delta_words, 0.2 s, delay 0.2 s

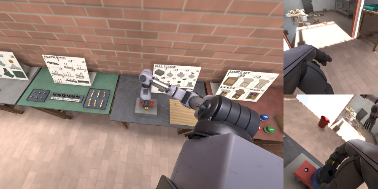R 45 768 338, 0 100 0, -2 0 -100, 43, tips 15 19 124, 23 76 125, 5 77 125, -13 76 122, -34 76 109. L -229 767 -307, -49 86 15, 18 -7 98, 96, tips 15 12 123, 26 -105 124, 5 -106 125, -16 -106 122, -40 -102 103. Base. Head -59 63. Camera 1748, 0 89 45, 100 0 0

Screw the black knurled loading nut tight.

R right 1 tipaway 0 close 20t502527493i499485497m500492498r500494500l501496500 L right 0 tipaway 0 B500500500 E500500
